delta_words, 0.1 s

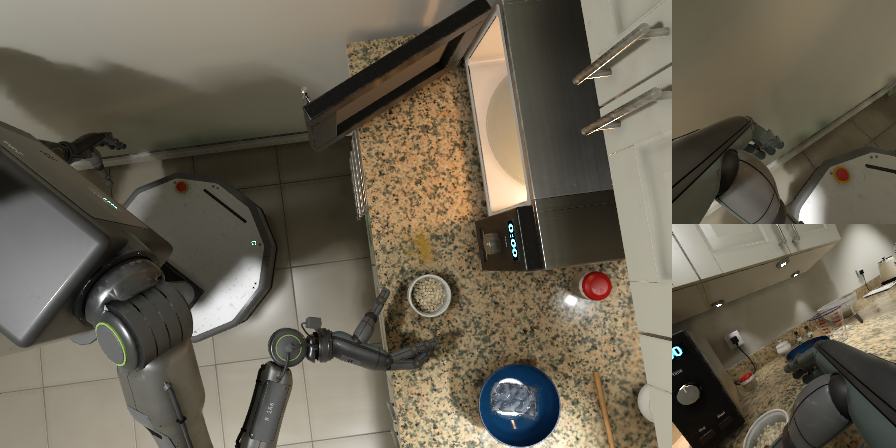R 143 1089 -105, 74 37 57, 66 -21 -72, 114, tips 18 -13 147, 25 124 148, 5 125 149, -15 125 145, -33 123 122. L -675 1608 315, 29 87 -39, -6 -39 -92, 114, tips 18 13 147, 25 -124 148, 5 -125 149, -15 -125 145, -33 -123 122. Camera 2098, 0 100 8, 100 0 0

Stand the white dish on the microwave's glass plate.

R right 9 down 19 away 9 tipaway 1t500504501i500496501m500495500r500496500l500497502 L right 0 tipaway 0
